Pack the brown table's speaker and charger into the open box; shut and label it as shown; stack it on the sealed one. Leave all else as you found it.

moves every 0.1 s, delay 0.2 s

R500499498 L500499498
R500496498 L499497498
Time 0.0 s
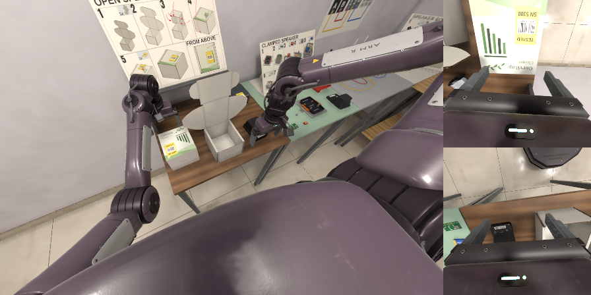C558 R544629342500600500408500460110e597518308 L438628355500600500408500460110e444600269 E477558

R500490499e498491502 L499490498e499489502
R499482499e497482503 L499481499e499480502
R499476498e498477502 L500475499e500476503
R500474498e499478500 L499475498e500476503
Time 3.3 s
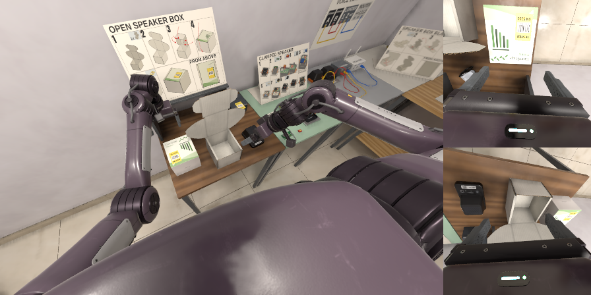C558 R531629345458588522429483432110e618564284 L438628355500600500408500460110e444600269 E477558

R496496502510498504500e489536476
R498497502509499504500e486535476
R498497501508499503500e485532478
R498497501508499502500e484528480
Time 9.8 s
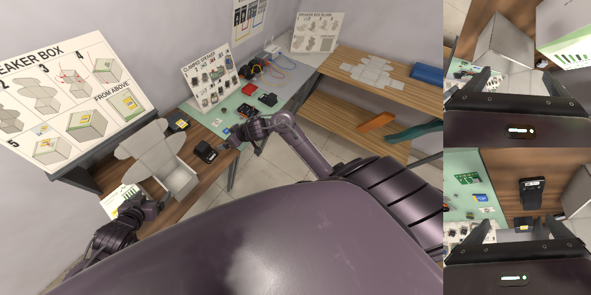C558 R505640351454580538437500423110e589609277 L434645291503570571400501503104e430598162 E477558

hold
E512498
E539493
E572487
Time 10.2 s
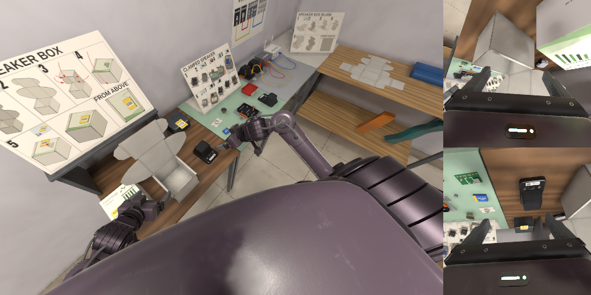C558 R505640351454580538437500423110e590609277 L434645290503570571400501503104e430598162 E477558

E597483
E604481
E590484
E559489
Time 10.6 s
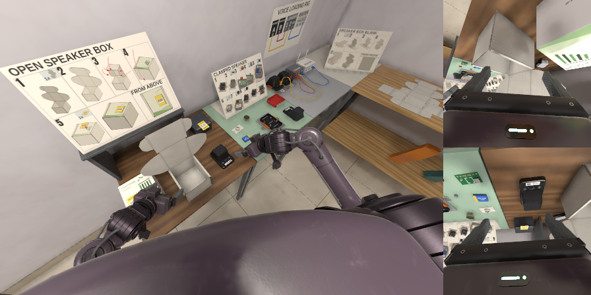C556 R533641345465580548419500441110e597609252 L450646304520570568404501527104e415599180 E491555

hold
hold
hold
hold
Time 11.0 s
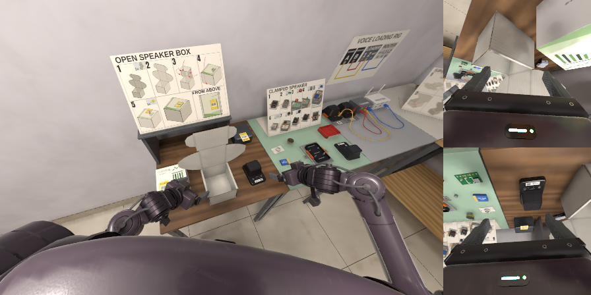C552 R566642328481580557405500468110e598610220 L474647315540570559417501556104e403600208 E509552

hold
hold
R487509509498500499500 L489499501500501498497
R474518519495499498500 L476499503500502496500
R469521523494499497500 L462499505499503493500
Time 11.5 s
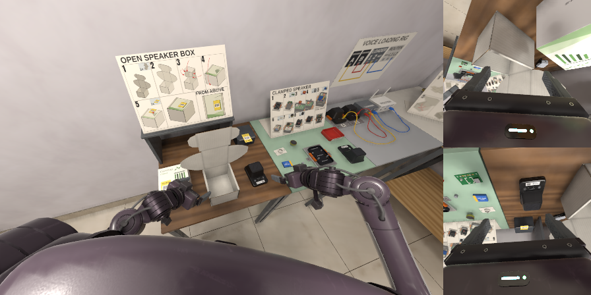C552 R567643328482581557405500470110e598611219 L474647315541570558418501557104e402600209 E510552

R469521523494499497500 L452498506498504491500
R469520521494499498500 L449497505498504490500
R472518519494499498500 L453496504499504490500
R484511510 L472497502
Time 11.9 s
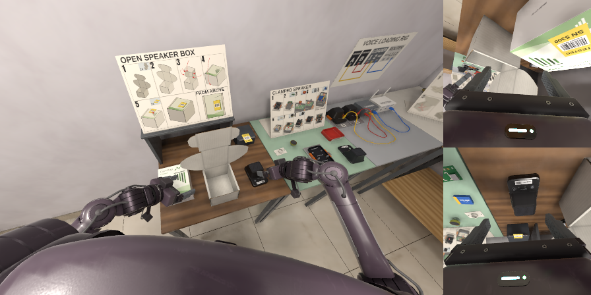C552 R554652338484586548405501468110e592615234 L457646317551566555421511561101e393592210 E510552

R496503502 L492498500
L501499498500500500500
hold
R500499499 L501499499
